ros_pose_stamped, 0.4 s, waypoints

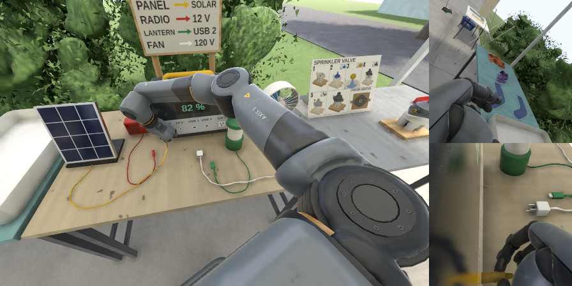R 671 -128 52, 53 -1 -85, -67 -62 -41, 0, tips 13 34 107, 24 53 110, 6 45 63, -14 43 56. L 268 518 418, 90 -36 -25, -33 -93 15, 96, tips 17 13 122, 29 -106 123, 6 -107 125, -18 -107 121. Base. Head -32 46. Camera 119 -43 540, 59 -36 -72, -53 -85 0
right_pose: {position: {x: 0.6712, y: -0.1284, z: 0.0517}, orientation: {x: -0.865, y: 0.419, z: -0.250, w: 0.117}}
right_gripper: {position: 0.0000}
right_thumb: {thumb_x: 0.0135, thumb_y: 0.0342, thumb_z: 0.1075}
right_index: {index_x: 0.0245, index_y: 0.0534, index_z: 0.1097}
right_middle: {middle_x: 0.0056, middle_y: 0.0447, middle_z: 0.0633}
right_ring: {ring_x: -0.0136, ring_y: 0.0433, ring_z: 0.0561}
left_pose: {position: {x: 0.2683, y: 0.5177, z: 0.4184}, orientation: {x: 0.786, y: -0.090, z: 0.589, w: 0.164}}
left_gripper: {position: 0.0960}
left_thumb: {thumb_x: 0.0168, thumb_y: 0.0126, thumb_z: 0.1220}
left_index: {index_x: 0.0291, index_y: -0.1059, index_z: 0.1235}
left_middle: {middle_x: 0.0056, middle_y: -0.1069, middle_z: 0.1246}
left_ring: {ring_x: -0.0180, ring_y: -0.1070, ring_z: 0.1210}
base: {forward: 0.0000, left: 0.0000, turn_left: 0.000}
head: {pan: -0.556, tilt: 0.808}

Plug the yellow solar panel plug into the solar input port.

right_pose: {position: {x: 0.6694, y: -0.1272, z: 0.0520}, orientation: {x: -0.865, y: 0.419, z: -0.250, w: 0.117}}
right_gripper: {position: 0.0072}
right_thumb: {thumb_x: 0.0176, thumb_y: 0.0284, thumb_z: 0.1075}
right_index: {index_x: 0.0255, index_y: 0.0643, index_z: 0.1085}
right_middle: {middle_x: 0.0056, middle_y: 0.0437, middle_z: 0.0739}
right_ring: {ring_x: -0.0135, ring_y: 0.0407, ring_z: 0.0643}
left_pose: {position: {x: 0.2668, y: 0.5187, z: 0.4186}, orientation: {x: 0.786, y: -0.090, z: 0.589, w: 0.164}}
base: {forward: -0.0002, left: 0.0000, turn_left: -0.001}
